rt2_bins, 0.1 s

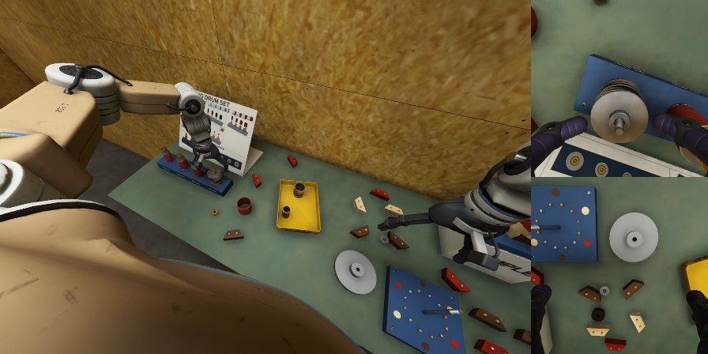R 356 -201 262, 0 0 -100, 0 100 0, 126, tips 0 -74 146, 0 74 147. L 396 444 98, 0 0 -100, -40 92 0, 58, tips 0 37 137, 0 -37 138. Base. Head 28 51. Camera 83 37 654, 55 29 -78, 47 -88 0

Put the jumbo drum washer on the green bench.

0 128 128 128 128 128 128 0 128 128 128 128 128 128 128 129 127 128 128 128 156 128 126 125 128 128 128 128 128 128 128 128
